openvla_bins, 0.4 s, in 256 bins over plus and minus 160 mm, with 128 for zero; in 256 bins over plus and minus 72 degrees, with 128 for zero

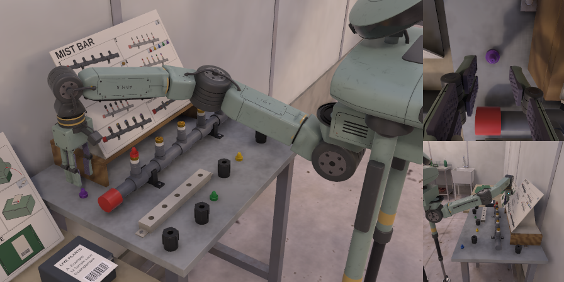R -330 80 1242, 0 85 53, 54 -44 71, 38. Base. Camera 798, 0 -85 -53

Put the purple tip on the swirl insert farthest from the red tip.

127 135 132 128 128 128 80 128 128 128
